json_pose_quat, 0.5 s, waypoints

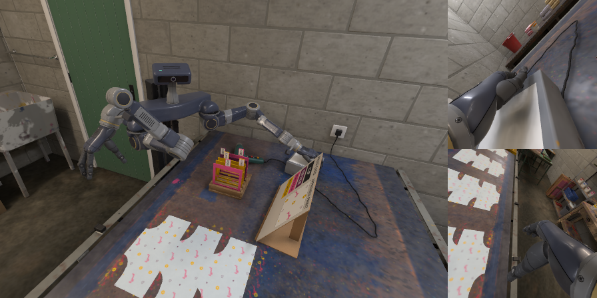R 390 -441 342, 13 6 -99, 12 -99 -5, 96, tips 15 -12 123, 21 106 124, 4 106 125, -13 107 122, -28 104 102. L 634 560 63, 31 26 -91, -85 -35 -39, 0, tips 60 -94 83, 27 -89 123, 6 -90 130, -15 -96 124, -35 -78 107. Base. Camera 1091 -542 790, -64 57 -51, 64 77 5
{"right": {"position": [0.390, -0.441, 0.342], "rotation": [0.027, -0.996, -0.059, -0.069], "gripper": 0.096, "thumb": [0.015, -0.012, 0.123], "index": [0.021, 0.106, 0.124], "middle": [0.004, 0.106, 0.125], "ring": [-0.013, 0.107, 0.122], "little": [-0.028, 0.104, 0.102]}, "left": {"position": [0.634, 0.560, 0.063], "rotation": [0.198, -0.820, 0.533, -0.062], "gripper": 0.000, "thumb": [0.060, -0.094, 0.083], "index": [0.027, -0.089, 0.123], "middle": [0.006, -0.090, 0.130], "ring": [-0.015, -0.096, 0.124], "little": [-0.035, -0.078, 0.107]}, "base": [0.000, 0.000, 0.000]}

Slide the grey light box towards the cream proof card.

{"right": {"position": [0.388, -0.440, 0.343], "rotation": [0.028, -0.995, -0.059, -0.070]}, "left": {"position": [0.606, 0.553, 0.055], "rotation": [0.186, -0.828, 0.525, -0.069], "index": [0.025, -0.080, 0.123], "middle": [0.005, -0.075, 0.129], "ring": [-0.014, -0.076, 0.124], "little": [-0.035, -0.071, 0.107]}, "base": [0.000, 0.000, 0.001]}
